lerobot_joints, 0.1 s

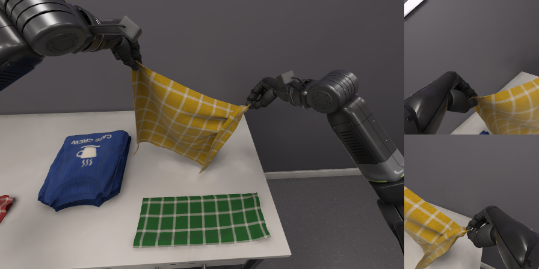R joints 44 43 -25 112 52 -70 44, 535 -181 1146, 22 47 -86, 96 2 26, 0, tips 15 45 122, 22 55 125, 4 53 124, -13 50 122, -27 53 109. L joints 93 45 -65 112 52 -78 54, 534 136 1289, 41 -8 -91, -89 18 -42, 0, tips 14 -37 125, 20 -51 126, 4 -48 126, -12 -47 122, -27 -49 109. Torso joints 390. Base. Head -3 45. Camera 74 -5 1485, 71 -4 -71, -5 -100 0
{"right_j1.pos": 43.9, "right_j2.pos": 42.8, "right_j3.pos": -24.6, "right_j4.pos": 112.0, "right_j5.pos": 52.1, "right_j6.pos": -69.5, "right_j7.pos": 44.2, "right_grip.pos": 0, "right_thumb_x.pos": 14.7, "right_thumb_y.pos": 45.3, "right_thumb_z.pos": 121.8, "right_index_x.pos": 21.6, "right_index_y.pos": 55.1, "right_index_z.pos": 125.2, "right_middle_x.pos": 4.2, "right_middle_y.pos": 53.1, "right_middle_z.pos": 123.6, "right_ring_x.pos": -12.6, "right_ring_y.pos": 50.1, "right_ring_z.pos": 121.9, "right_little_x.pos": -27.5, "right_little_y.pos": 52.8, "right_little_z.pos": 108.8, "left_j1.pos": 93.4, "left_j2.pos": 44.6, "left_j3.pos": -65.1, "left_j4.pos": 112.4, "left_j5.pos": 52.2, "left_j6.pos": -77.5, "left_j7.pos": 53.7, "left_grip.pos": 0, "left_thumb_x.pos": 13.6, "left_thumb_y.pos": -36.9, "left_thumb_z.pos": 125.5, "left_index_x.pos": 20.1, "left_index_y.pos": -51.3, "left_index_z.pos": 125.9, "left_middle_x.pos": 4.5, "left_middle_y.pos": -48.1, "left_middle_z.pos": 126.1, "left_ring_x.pos": -12.5, "left_ring_y.pos": -46.9, "left_ring_z.pos": 121.8, "left_little_x.pos": -27.3, "left_little_y.pos": -48.7, "left_little_z.pos": 109.0, "t1.pos": 390.3, "forward.pos": 0.0, "left.pos": 0.0, "turn_left.pos": 0.0, "pan.pos": -2.9, "tilt.pos": 44.7}

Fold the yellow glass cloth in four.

{"right_j1.pos": 37.9, "right_j2.pos": 42.3, "right_j3.pos": -21.9, "right_j4.pos": 112.2, "right_j5.pos": 54.7, "right_j6.pos": -64.3, "right_j7.pos": 45.5, "right_grip.pos": 0, "right_thumb_x.pos": 16.8, "right_thumb_y.pos": 54.2, "right_thumb_z.pos": 118.4, "right_index_x.pos": 20.6, "right_index_y.pos": 46.4, "right_index_z.pos": 122.0, "right_middle_x.pos": 4.3, "right_middle_y.pos": 52.3, "right_middle_z.pos": 123.2, "right_ring_x.pos": -12.6, "right_ring_y.pos": 50.1, "right_ring_z.pos": 121.9, "right_little_x.pos": -27.4, "right_little_y.pos": 52.8, "right_little_z.pos": 108.8, "left_j1.pos": 94.9, "left_j2.pos": 43.1, "left_j3.pos": -64.2, "left_j4.pos": 113.0, "left_j5.pos": 52.6, "left_j6.pos": -78.7, "left_j7.pos": 54.5, "left_grip.pos": 0, "left_thumb_x.pos": 17.2, "left_thumb_y.pos": -60.2, "left_thumb_z.pos": 116.8, "left_index_x.pos": 19.6, "left_index_y.pos": -39.6, "left_index_z.pos": 121.7, "left_middle_x.pos": 4.8, "left_middle_y.pos": -41.6, "left_middle_z.pos": 122.8, "left_ring_x.pos": -12.5, "left_ring_y.pos": -47.5, "left_ring_z.pos": 121.8, "left_little_x.pos": -27.2, "left_little_y.pos": -48.7, "left_little_z.pos": 109.0, "t1.pos": 390.3, "forward.pos": -0.1, "left.pos": 0.0, "turn_left.pos": 0.0, "pan.pos": -2.9, "tilt.pos": 44.8}
